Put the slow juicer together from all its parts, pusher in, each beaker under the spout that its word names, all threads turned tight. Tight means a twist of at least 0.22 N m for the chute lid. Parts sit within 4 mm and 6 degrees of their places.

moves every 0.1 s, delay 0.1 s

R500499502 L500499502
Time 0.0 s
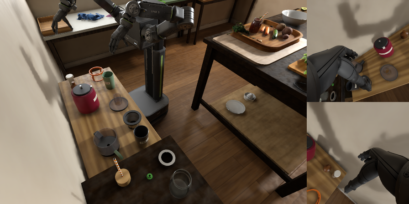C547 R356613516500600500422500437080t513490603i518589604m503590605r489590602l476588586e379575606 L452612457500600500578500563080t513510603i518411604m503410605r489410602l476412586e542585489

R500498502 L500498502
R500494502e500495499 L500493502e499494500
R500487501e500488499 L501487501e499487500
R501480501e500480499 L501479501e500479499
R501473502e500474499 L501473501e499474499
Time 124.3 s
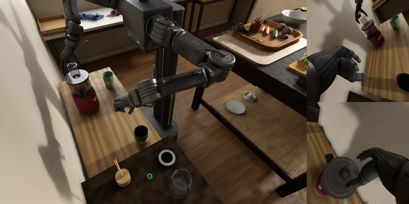C547 R383637448500600500444500417072t513497605i520582605m505582605r492534556l482533550e382559534 L468628361487599506590514459020t512484604i517439605m504462598r492466555l482467550e558589382

Rt500503500i500496500m500497500
Rt500505500i500494500m500495500
Ri500494500m500495500
Rt500504500i500494500m500495500
Rt500504500i500494500m500495500
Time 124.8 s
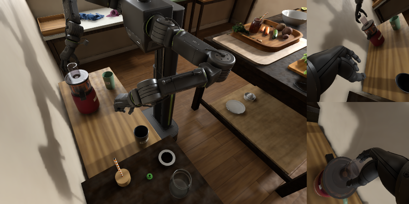C547 R383637448500600500444500417061t513502605i520575605m505577605r492534556l482533550e382560534 L468628361487599506590514459020t512484604i517439605m504462598r492466555l482467550e558589382

Rt500505500i500494500m500495500
Ri500494500m500495500
Rt500504500i500495500m500495500
Rt500504500i500495500m500495500
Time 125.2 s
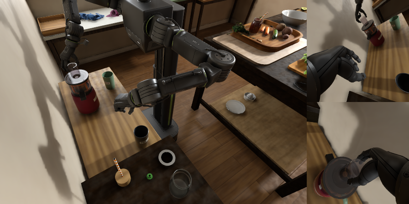C547 R383637448500600500444500417051t513506605i520569605m505571605r492534556l482533550e382560534 L468628361487599506590514459020t512484604i517439605m504462598r492466555l482467550e558589382

Rt500504500i500501500m500495500
Rt500499500i500501500m500495500
Rt500507500i499496500m500497500r500500499
Rt501520498i499489499m500491498r500500498l500500498
Rt502532494i499484498m500486496
Rt502534492i499483497m500484495r500500497l501500498
Rt502534491i498482497m500483495l501500498
Rr500500498
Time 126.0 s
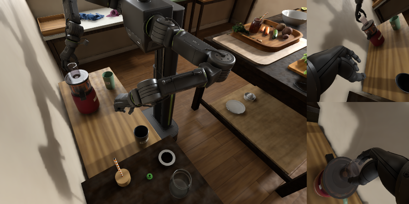C547 R383637448500600500444500417045t514509605i520567605m505567605r492534552l483533547e382560534 L468628361487599506590514459020t512484604i517439605m504462598r492466555l482467550e558589382

Rr500500498l500500498
Rr500500498l500500498
hold
Rr500500498l500500498
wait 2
R500500501500504500500r500501498l500501499
R500500501500509500500
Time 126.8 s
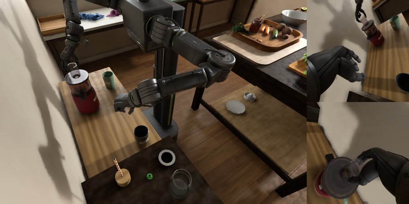C547 R383637448500600500444500417045t514509605i520567605m505567605r492534549l482533544e382560534 L468628361487599506590514459020t512484604i517439605m504462598r492466555l482467550e558589382

R500500501500512500500
R500499502500513500500
R500499502500510500500
hold
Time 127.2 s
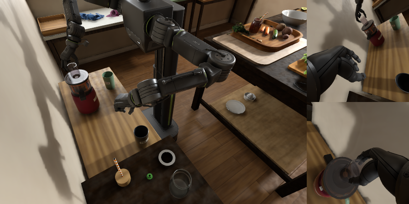C547 R383637448500600500434500425045t510509604i520566605m506568605r492535548l482534543e382560532 L468628361487599506590514459020t512484604i517439605m504462598r492466555l482467550e558589382

Rt507534492m499482495r499501499l500501500
hold
Rt509534492
hold
Rt505518498i499491499m499491498
Rt499500500i500499500m500499500
R500498502t500499500i500501500m500501500
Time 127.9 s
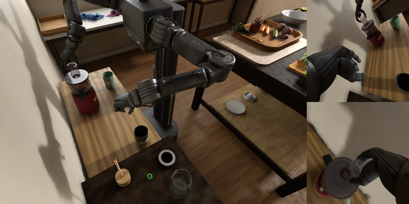C547 R383637448500600500432500427048t508507604i521567606m506569605r491535547l482535543e382560532 L468628361487599506590514459020t512484604i517439605m504462598r492466555l482467550e558589382

Rt500499500i500502500m500502500
R501497502t500499500i500502500m500502500
Rt500498500i499503500m500502500
Rt502493500i499508500m500507500r500500502l500499502
Rt503490500i499512500m500512500r500499503l501498503
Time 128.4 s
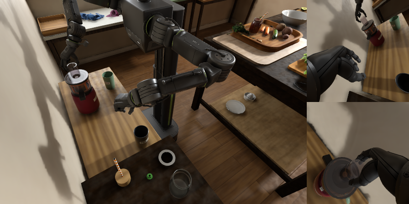C547 R383636448500600500432500427055t509504604i520571606m506572606r491535547l482535543e382560532 L468628361487599506590514459020t512484604i517439605m504462598r492466555l482467550e558589382

R500500501t503490500i500512500m500512500r501498504l501498505
Rt502494500m500507500r500499505l500500503
R500498502499499500500t501500500i500501500m500501500l500500502
R500487502499493500500r500500503l500500501
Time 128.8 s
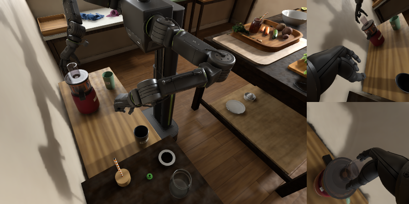C547 R383636448500600500432500427075t512495604i520583606m506583606r491534553l482533548e382560532 L468628361487599506590514459020t512484604i517439605m504462598r492466555l482467550e558589382

R499476504500487500500l501499502
R491468514500485500500r500500502l500500501e508480529
R480466526500486500500l500500502e508489545
R468471540e509499558
